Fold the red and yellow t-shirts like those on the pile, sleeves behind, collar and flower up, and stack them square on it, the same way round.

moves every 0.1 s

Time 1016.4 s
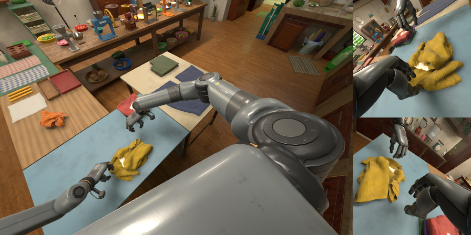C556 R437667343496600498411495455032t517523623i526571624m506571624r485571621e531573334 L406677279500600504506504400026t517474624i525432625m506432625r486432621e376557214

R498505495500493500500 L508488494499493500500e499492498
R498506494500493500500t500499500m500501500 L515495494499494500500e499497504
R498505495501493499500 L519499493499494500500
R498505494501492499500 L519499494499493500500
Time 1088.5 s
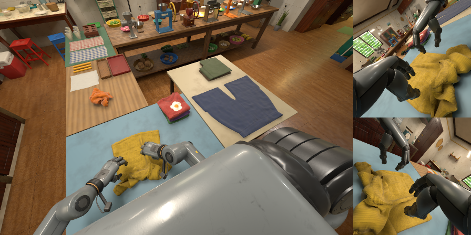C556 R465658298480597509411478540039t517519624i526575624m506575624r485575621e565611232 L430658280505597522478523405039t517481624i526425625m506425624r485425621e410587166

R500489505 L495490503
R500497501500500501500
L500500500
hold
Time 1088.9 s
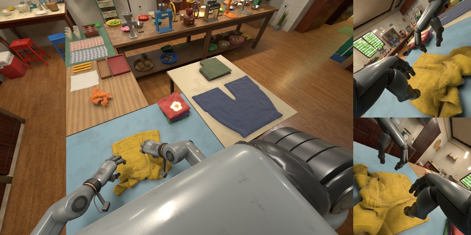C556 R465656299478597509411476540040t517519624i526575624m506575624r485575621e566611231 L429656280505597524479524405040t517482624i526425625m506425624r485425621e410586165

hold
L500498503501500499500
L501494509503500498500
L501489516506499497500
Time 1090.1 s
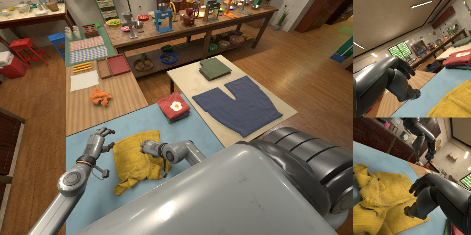C556 R465656299478597510411476540040t517519624i526575624m506575624r485575621e566611231 L417633313507579560511560420040t517482624i526425625m506425624r485425621e404593178

L467492529503482496500e495510523
L466501525499482497500e495509523
L468510521494483497500e494508525
L472519517490484497500e494506525
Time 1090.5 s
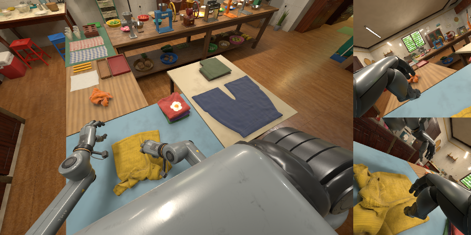C556 R465656299478597510411476540040t517519624i526575624m506575624r485575621e566610231 L403636323496582557534555424040t517482624i526425625m506425624r485425621e401596189

L478525511486487497500e494505525
L484529506483489497500e494503524
L490530502481492497500e494502523
L495530498481495497500e495501521
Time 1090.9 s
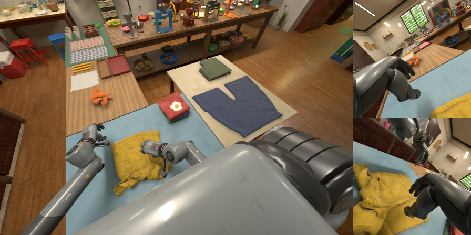C556 R465656299478597510411476540040t517519624i526575624m506575624r485575621e566610231 L396649325494594533548532418040t517482624i526425625m506425624r485425621e399598199

L501529495481497497500e495500519
L504525493482499497500e496500518
L505520493484500497500
L506515493487501497500
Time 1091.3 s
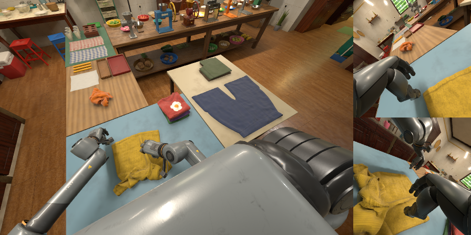C556 R465656299478597510411476540040t517519624i526575624m506575624r485575621e566611231 L398660321498600508550508414040t517482624i526425625m506425624r485425621e397598207

L505511494491501498500
L503507496494501499500
L502503498
L500500500499500500500
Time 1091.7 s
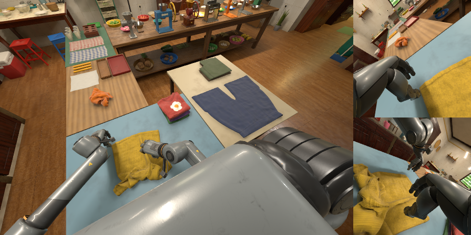C556 R465656299478597509411476540040t517519624i526575624m506575624r485575621e566611231 L399662319500600500549500413040t517482624i526425625m506425624r485425621e396597210

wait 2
L500500500
hold
R497497501501500502500
R492492502502499505500
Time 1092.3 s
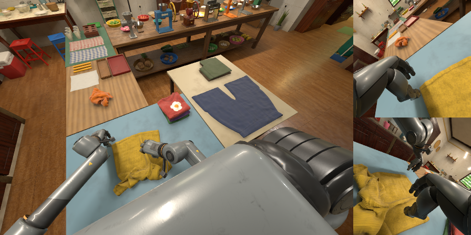C556 R464656299477597510412475540040t517519624i526575624m506575624r485575621e566611232 L399662319500600500549500413040t517482624i526425625m506425624r485425621e396597210

R487487503503499508500
R483481504503499511500
R480475506504499513500
R478470508505499516500e501505513
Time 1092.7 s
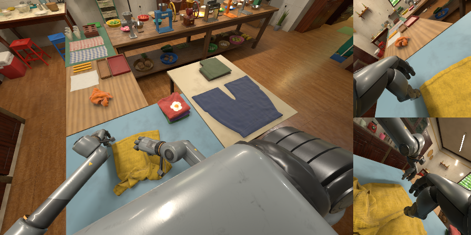C556 R457647301462591514416460537040t517519624i526575624m506575624r485575621e566612236 L399662319500600500549500413040t517482624i526425625m506425624r485425621e396597210

R478466510504501518500
R479463512504502519500
R482461516504504520500e503506522
R486462520502507520500e501506522
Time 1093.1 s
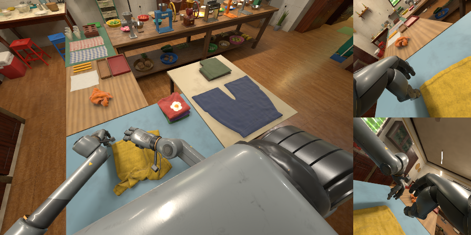C556 R447631307439576521433435536040t517519624i526575624m506575624r485575621e567615243 L399662319500600500549500413040t517482624i526425625m506425624r485425621e396597210

R490466524501509519500e501506524
R495471528499511517500e502505527
R499479532496513514500e502504529
R502488536494515510500e501504531
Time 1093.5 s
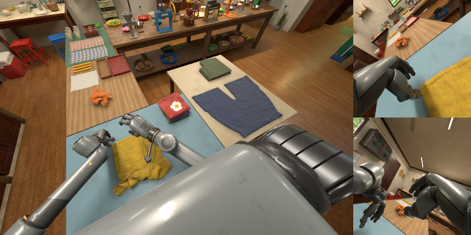C556 R443618320426559531457422547040t517519624i526575624m506575624r485575621e567617254 L399662319500600500549500413040t517482624i526425625m506425624r485425621e396597210

R504497538491516507500e499503532
R504509537488516503500e498502532
R504517534487515499500e497500532
R504525530485514495500e496499533
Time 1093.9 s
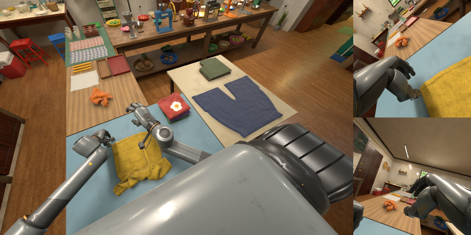C556 R445620336431561538475430567040t517519624i526575624m506575624r485575621e566618268 L399662319500600500549500413040t517482624i526425625m506425624r485425621e396597210

R504531524483513492500e495498534
R504536518483511489500e495496534
R504538513483509487500e494494534
R506537508483508485500e493492533
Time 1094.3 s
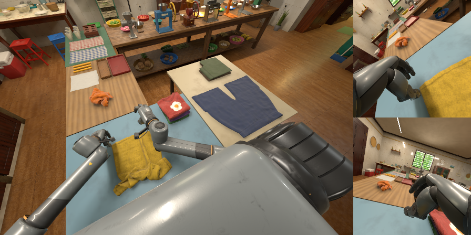C556 R448637345448580530479454586040t517519624i526575624m506575624r485575621e564616284 L399662319500600500549500413040t517482624i526425625m506425624r485425621e396597210

R509536504484507483500e493491531
R512534502486505482500e493491529
R514531500487504482500e494491527
R515526498489504483500e494490524
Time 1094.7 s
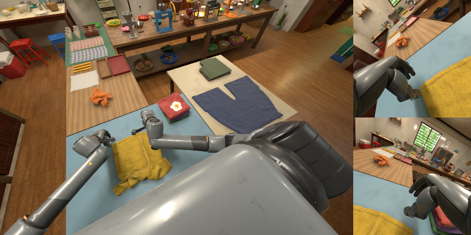C556 R453652345473595514478479595040t517519624i526575624m506575624r485575621e561612296 L399662319500600500549500413040t517482624i526425625m506425624r485425621e396597210

R516522498490503484500e494490520
R515517498492502486500e495492516
R514513498494502488500e496493514
R511509498495502491500e497494511
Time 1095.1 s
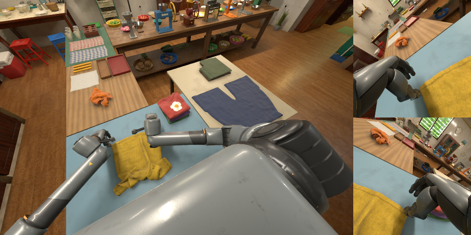C556 R461661344494600503479496598040t517519624i526575624m506575624r485575621e559608304 L399662319500600500549500413040t517482624i526425625m506425624r485425621e396597210

R507505499497501494500e498496507
R504503500498500497500
hold
hold
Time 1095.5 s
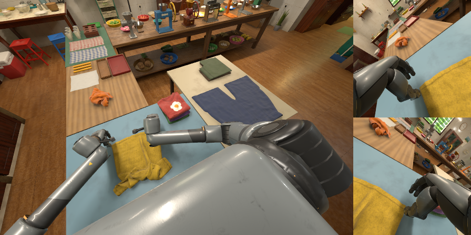C556 R463663344500600500480500598040t517519624i526575624m506575624r485575621e558607306 L399662319500600500549500413040t517482624i526425625m506425624r485425621e396597210

R500512501t500502500i500499500m500499500r500498500 L500513501t500498500i500501500m500501500r500502500
R500526502t500505499r500496500 L500526502t500494499i500502500r500504500
R499531502t501515497i499493499m500496499 L501532503t501484497i499508499m500504499
R499529502501500500500t500502500i500497500m500497500 L501530503t500498500i500503500m500503500
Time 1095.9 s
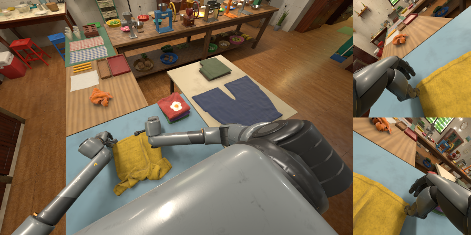C556 R463672344500600500480500598033t517524623i526573624m506574624r485572621e557609304 L399672320500600500549500413032t517475623i526428624m506427624r485428621e399601212

R500522501t501508499i500496500 L501522501t501491498i500505499m500503499
R500514500t500494502i500501501 L500513500t500506502i500499501m500501501
R501511500t500496501 L500510499t500505501
R500510499e498499501 L500509499
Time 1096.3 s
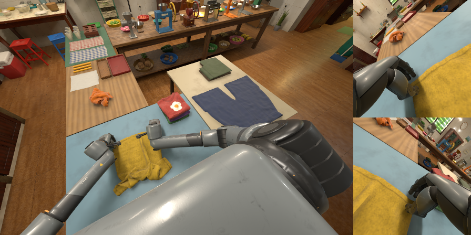C556 R463679345500600501480500598030t517525624i526571625m506572624r485571621e555610303 L399679321500600500549500413029t517475624i526430625m506429625r485429621e402603214

R500506500 L500506500
hold
Rt500499500
hold
Rt500502500i500498500r500496500 Lt500498500i500503500m500501500r500505500
